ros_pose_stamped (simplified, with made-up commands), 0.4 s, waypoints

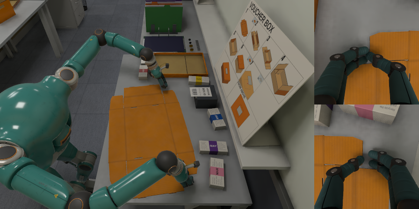R 740 -105 27, 36 27 -89, 34 -93 -14, 8, tips 0 -13 145, 12 12 146, -12 12 146. L 574 447 29, 43 -1 -90, 23 -96 12, 0, tips 0 7 142, 12 -4 144, -12 -4 144. Base. Camera 683 -520 871, -11 69 -72, 99 15 -1
right_pose: {position: {x: 0.7404, y: -0.1052, z: 0.0267}, orientation: {x: -0.960, y: -0.156, z: -0.205, w: 0.106}}
right_gripper: {position: 0.0079}
right_thumb: {thumb_x: 0.0000, thumb_y: -0.0134, thumb_z: 0.1453}
right_index: {index_x: 0.0115, index_y: 0.0116, index_z: 0.1464}
right_middle: {middle_x: -0.0115, middle_y: 0.0116, middle_z: 0.1464}
left_pose: {position: {x: 0.5737, y: 0.4466, z: 0.0294}, orientation: {x: 0.967, y: 0.129, z: 0.218, w: 0.035}}
left_gripper: {position: 0.0000}
left_thumb: {thumb_x: 0.0000, thumb_y: 0.0067, thumb_z: 0.1416}
left_index: {index_x: 0.0115, index_y: -0.0044, index_z: 0.1438}
left_middle: {middle_x: -0.0115, middle_y: -0.0044, middle_z: 0.1438}
base: {forward: 0.0000, left: 0.0000, turn_left: 0.000}

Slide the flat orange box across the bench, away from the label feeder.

right_pose: {position: {x: 0.6977, y: -0.1172, z: 0.0192}, orientation: {x: -0.960, y: -0.156, z: -0.206, w: 0.106}}
right_gripper: {position: 0.0084}
right_thumb: {thumb_x: 0.0000, thumb_y: -0.0142, thumb_z: 0.1445}
right_index: {index_x: 0.0115, index_y: 0.0114, index_z: 0.1471}
right_middle: {middle_x: -0.0115, middle_y: 0.0114, middle_z: 0.1471}
left_pose: {position: {x: 0.5471, y: 0.4394, z: 0.0226}, orientation: {x: 0.967, y: 0.128, z: 0.219, w: 0.034}}
left_gripper: {position: 0.0078}
left_thumb: {thumb_x: 0.0000, thumb_y: 0.0128, thumb_z: 0.1453}
left_index: {index_x: 0.0115, index_y: -0.0122, index_z: 0.1464}
left_middle: {middle_x: -0.0115, middle_y: -0.0122, middle_z: 0.1464}
base: {forward: -0.0006, left: -0.0003, turn_left: 0.000}
